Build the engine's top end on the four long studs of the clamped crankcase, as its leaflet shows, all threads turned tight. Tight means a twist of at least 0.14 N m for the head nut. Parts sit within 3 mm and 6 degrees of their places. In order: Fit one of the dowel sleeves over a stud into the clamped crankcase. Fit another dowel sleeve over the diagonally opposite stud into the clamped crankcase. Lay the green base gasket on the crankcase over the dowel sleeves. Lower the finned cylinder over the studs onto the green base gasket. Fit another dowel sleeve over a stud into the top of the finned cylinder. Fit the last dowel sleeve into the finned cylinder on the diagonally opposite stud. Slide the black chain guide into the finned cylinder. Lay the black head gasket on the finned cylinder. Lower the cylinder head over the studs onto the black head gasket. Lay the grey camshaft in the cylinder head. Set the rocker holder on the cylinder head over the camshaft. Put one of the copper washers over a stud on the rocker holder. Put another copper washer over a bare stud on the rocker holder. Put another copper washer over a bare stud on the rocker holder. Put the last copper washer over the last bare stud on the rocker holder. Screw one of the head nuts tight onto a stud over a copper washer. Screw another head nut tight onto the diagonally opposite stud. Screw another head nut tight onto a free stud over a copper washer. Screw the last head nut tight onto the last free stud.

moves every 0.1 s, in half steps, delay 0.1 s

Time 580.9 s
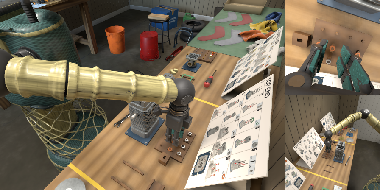C541 R523649358500600500556500583029e412551334

R500532500
R500528500500500500500
R500516502
hold
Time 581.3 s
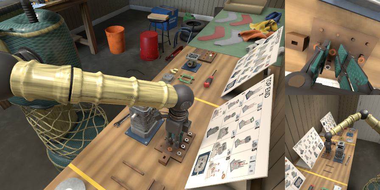C541 R523655358499600500555500583021e414553334

hold
R498498500500500500487
hold
R500500500
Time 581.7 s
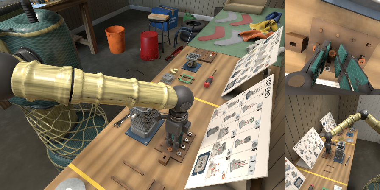C541 R523656358500600500555500583017e414553334

hold
hold
hold
R500482502e494496497
R498458502e488488499
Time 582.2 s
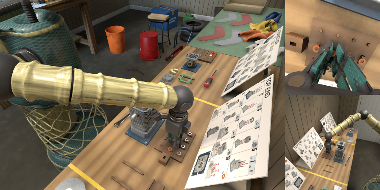C541 R523655358499600500555500583011e414553334

R493430507e479472504
R488408515e473460507
R484392518e467454509
R480386520e465452510
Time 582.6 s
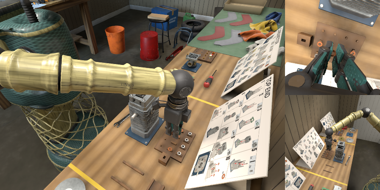C541 R521639360500600500555500583011e410547334

R480384522e466452515
R480384522e468454515
R473386527e466456517
R464392535e462456516
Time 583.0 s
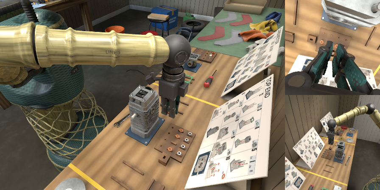C541 R516614364500600500556500583011e402537337

R449416551e457458512
R433442567e451462507
R424474577e449468503
R422496578e454476501
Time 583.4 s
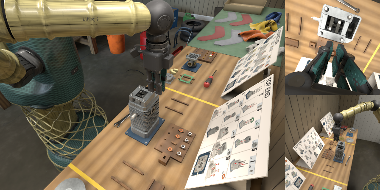C541 R504597376500600500555500583011e391528339

R435510564e466486500
R453516547e478492500
R475520526e492498497
R493520509e502504496
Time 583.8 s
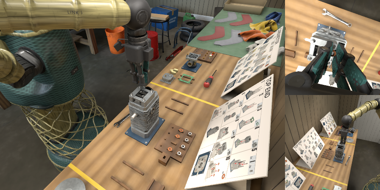C541 R491599389500600500555500583011e383524339

R500516500e504506496
R500512500e502504496
Re502502498
hold
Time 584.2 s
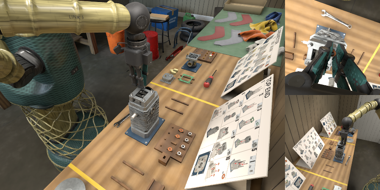C541 R491602389500600500555500583011e383524339

hold
R500502500
R500504502
R500508502
R500508502
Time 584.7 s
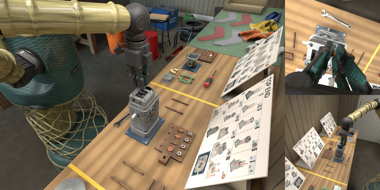C541 R491603389499600500555500583011e383524339

R500508500
R500508500
R500506500
hold
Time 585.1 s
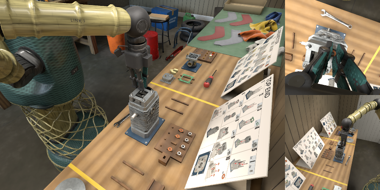C541 R491605389499600500555500583011e384525338

hold
R500498502500500500511
hold
hold
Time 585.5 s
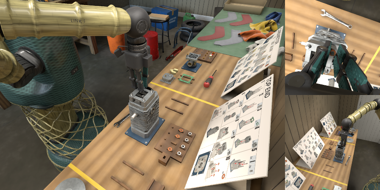C541 R491605389499600500555500583022e384525338

hold
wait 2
R500482500
R505464494500500500503
R523464468e504504498
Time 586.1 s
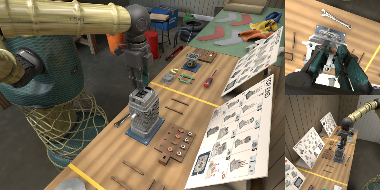C541 R491603388499600500556500583022e383524339

R545478438500500500504e517518492
R561496414e527524489
R566508406498500500503e535528490
R561534412498500500500e539534488
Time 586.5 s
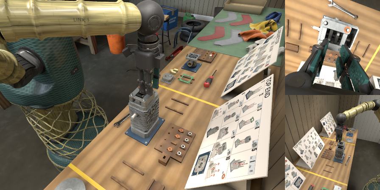C541 R501599374499600501556500583031e387527338

R556562421e540540486
R544588440e536542484
R530604459e532544483
R521612470e528544483
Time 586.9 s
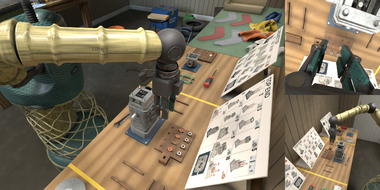C541 R512614359499600501556500583032e396536335

R519614474e528544483
R517610476e528544485
R514600479e526542487
R512576485
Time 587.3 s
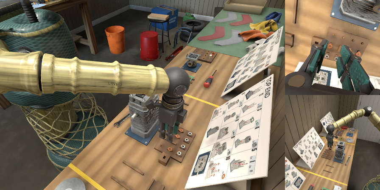C541 R516638353499600500556501583032e402545331

R507550491
R504528496
R502514498
R500506500
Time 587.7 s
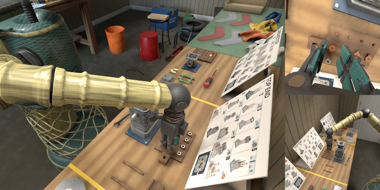C541 R518648350499600500556500583032e406551330

hold
hold
hold
R502514500500500500491
R500528500500500500490
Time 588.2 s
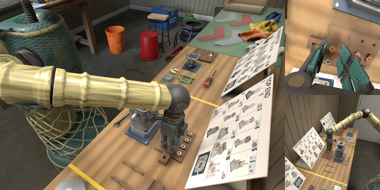C541 R518649350499600500556500583032e406551330

R500534500e507518495
R500528500
R500516500
hold
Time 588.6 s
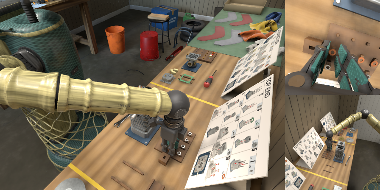C541 R518655350499600500556500583022e408554330

hold
R500498502500500500487
hold
hold
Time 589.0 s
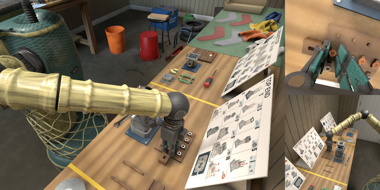C541 R518656350499600500556500583018e408554330

hold
hold
hold
R500482502
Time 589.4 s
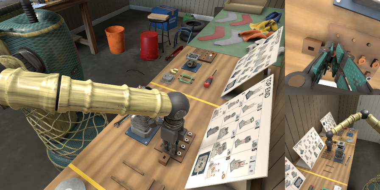C541 R518656350499600500556500583010e408554330

R498460502
R493432507e478474502
R487410513e470466503
R480396514e463456506
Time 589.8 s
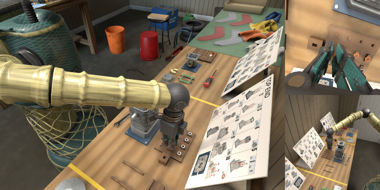C541 R517645351500600500556500583010e406551330

R478390518e463456508
R478386522e463454512
R476386522e464456514
R469388525e462456514
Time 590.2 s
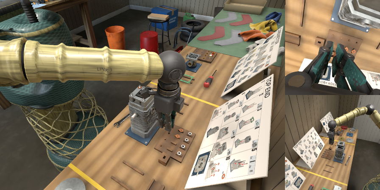C541 R512620355500600500556500583009e397541332

R461396532e459458512
R443418548e449462507
R427444561e439468502
R417472568e438476498
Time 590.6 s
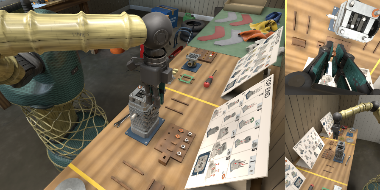C541 R502600363500600500556500583010e387532334

R417492568e442482494
R430506555e454490493
R452512539e470496495
R476518522
